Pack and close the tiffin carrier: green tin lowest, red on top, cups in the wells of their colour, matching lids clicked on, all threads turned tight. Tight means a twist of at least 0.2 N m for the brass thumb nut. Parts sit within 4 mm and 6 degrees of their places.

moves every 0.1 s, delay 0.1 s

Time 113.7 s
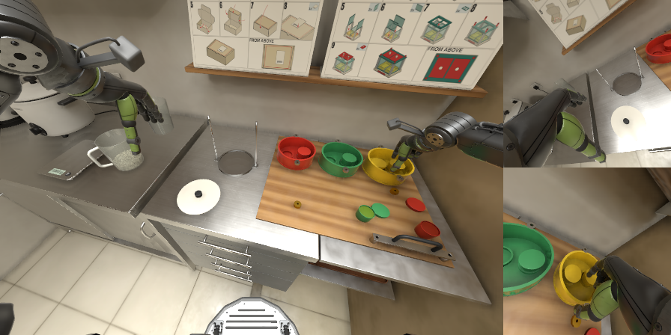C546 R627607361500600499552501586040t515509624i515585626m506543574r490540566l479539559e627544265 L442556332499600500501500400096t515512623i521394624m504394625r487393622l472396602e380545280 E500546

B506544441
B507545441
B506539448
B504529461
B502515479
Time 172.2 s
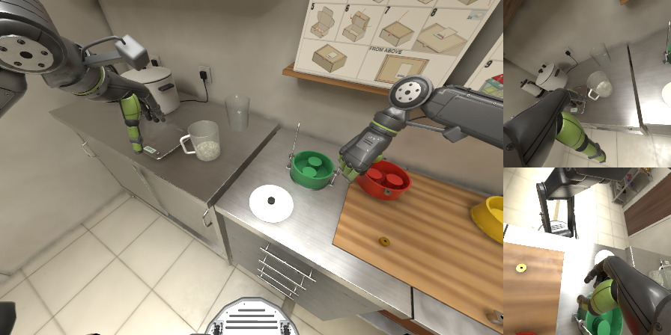C546 R576591332525596514417529452015t515526624i515568625m506544574r490541566l479540559e623541280 L445556332500600500501500400096t515512623i521394624m504394625r487393622l472396602e384545283 E500546

B470447499
B469445499
B468444500
B469444501
B470450499
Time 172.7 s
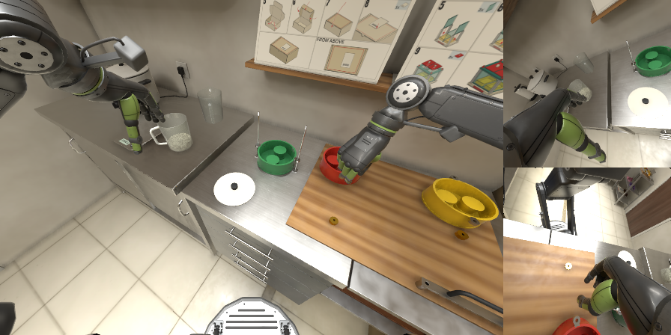C547 R573593330523596513417527451015t515526624i515568625m506544574r490541566l479540559e616541276 L443557331498600499501499400096t515512623i521394624m504394625r487393622l472396602e377545279 E500546

B473456499
B477462499
B483469499
B488477499
B494488500
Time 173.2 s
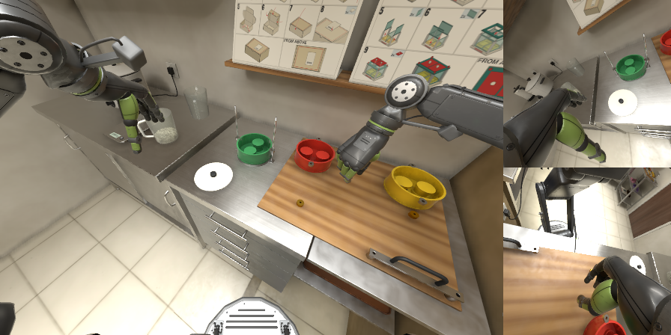C546 R573592333524596515417528452015t515526624i515568625m506544574r490541566l479540559e619541282 L442555333499600501501501400096t515512623i521394624m504394625r487393622l472396602e381546284 E500546

hold
hold
hold
hold
hold
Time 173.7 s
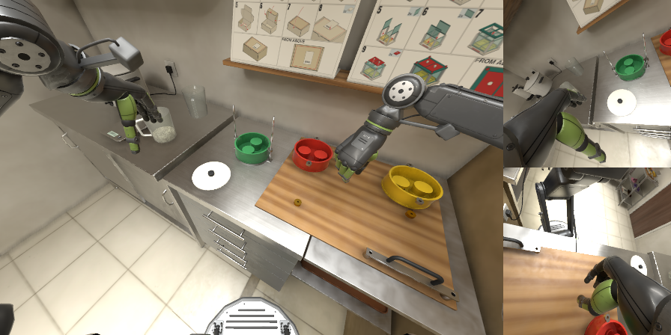C546 R573592333524596514417528452015t515526624i515568625m506544574r490541566l479540559e620541281 L442556333500600500501500400096t515512623i521394624m504394625r487393622l472396602e381546281 E500546

hold
hold
hold
hold
hold
